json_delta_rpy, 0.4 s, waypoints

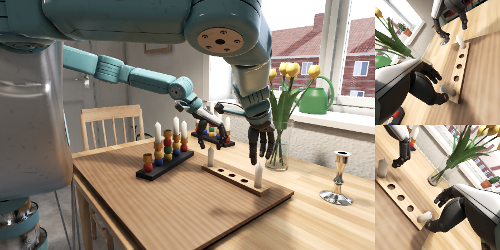R 581 -319 130, 0 0 -100, 98 18 0, 51, tips 15 13 124, 24 80 125, 6 80 125. L 580 -119 114, 0 0 -100, -77 64 0, 38, tips 15 -20 125, 24 -73 126, 6 -73 125. Base. Camera 19 -706 374, 60 77 -23, 79 -62 0

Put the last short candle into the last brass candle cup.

{"right": {"position": {"x": -0.8, "y": 0.4, "z": 0.1}, "rotation": {"roll": 0.4, "pitch": 0.2, "yaw": -0.2}, "grip": 0.53, "thumb": {"thumb_x": 0.1, "thumb_y": -0.1, "thumb_z": 0.0}, "index": {"index_x": 0.0, "index_y": 0.1, "index_z": 0.0}, "middle": {"middle_x": 0.0, "middle_y": 0.1, "middle_z": 0.0}}, "left": {"position": {"x": 0.0, "y": 0.0, "z": -40.0}, "rotation": {"roll": 0.0, "pitch": -0.1, "yaw": -0.5}, "grip": 0.18, "thumb": {"thumb_x": 0.0, "thumb_y": -10.3, "thumb_z": 0.0}, "index": {"index_x": 0.0, "index_y": 11.3, "index_z": 0.1}, "middle": {"middle_x": 1.0, "middle_y": 11.4, "middle_z": 0.0}}, "base": {"forward": -0.4, "left": 0.2, "turn_left": 0.0}}
